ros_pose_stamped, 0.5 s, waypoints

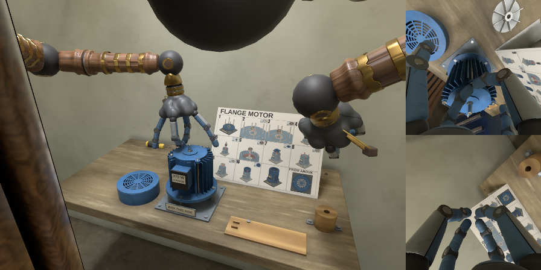R 579 -412 288, 78 -26 -57, 12 95 -27, 19, tips 0 -19 179, 19 0 178, 0 19 178, -20 0 178. L 582 57 192, -4 -14 -99, 99 12 -6, 3, tips 0 11 163, 115 0 177, 2 -12 163, -116 0 177. Base. Camera -138 -316 569, 85 35 -39, 37 -93 -2
right_pose: {position: {x: 0.5793, y: -0.4124, z: 0.2884}, orientation: {x: -0.006, y: 0.886, z: -0.151, w: 0.438}}
right_gripper: {position: 0.0190}
right_thumb: {thumb_x: 0.0000, thumb_y: -0.0193, thumb_z: 0.1786}
right_index: {index_x: 0.0192, index_y: -0.0002, index_z: 0.1784}
right_middle: {middle_x: 0.0002, middle_y: 0.0193, middle_z: 0.1783}
right_ring: {ring_x: -0.0196, ring_y: -0.0005, ring_z: 0.1783}
left_pose: {position: {x: 0.5822, y: 0.0566, z: 0.1922}, orientation: {x: 0.658, y: 0.749, z: -0.064, w: 0.030}}
left_gripper: {position: 0.0032}
left_thumb: {thumb_x: 0.0000, thumb_y: 0.0111, thumb_z: 0.1626}
left_index: {index_x: 0.1155, index_y: 0.0000, index_z: 0.1772}
left_middle: {middle_x: 0.0018, middle_y: -0.0118, middle_z: 0.1629}
left_ring: {ring_x: -0.1156, ring_y: -0.0002, ring_z: 0.1771}
base: {forward: 0.0000, left: 0.0000, turn_left: 0.000}

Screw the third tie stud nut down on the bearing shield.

right_pose: {position: {x: 0.5794, y: -0.4122, z: 0.2883}, orientation: {x: -0.006, y: 0.886, z: -0.151, w: 0.437}}
right_gripper: {position: 0.0192}
right_thumb: {thumb_x: 0.0000, thumb_y: -0.0194, thumb_z: 0.1786}
right_index: {index_x: 0.0194, index_y: -0.0002, index_z: 0.1785}
right_middle: {middle_x: 0.0002, middle_y: 0.0193, middle_z: 0.1782}
right_ring: {ring_x: -0.0199, ring_y: -0.0004, ring_z: 0.1784}
left_pose: {position: {x: 0.5821, y: 0.0573, z: 0.1895}, orientation: {x: 0.659, y: 0.748, z: -0.064, w: 0.030}}
left_gripper: {position: 0.0000}
left_thumb: {thumb_x: 0.0010, thumb_y: -0.0119, thumb_z: 0.1386}
left_index: {index_x: 0.1151, index_y: 0.0000, index_z: 0.1774}
left_middle: {middle_x: -0.0031, middle_y: 0.0213, middle_z: 0.1299}
left_ring: {ring_x: -0.1155, ring_y: -0.0002, ring_z: 0.1772}
base: {forward: 0.0002, left: 0.0001, turn_left: 0.001}
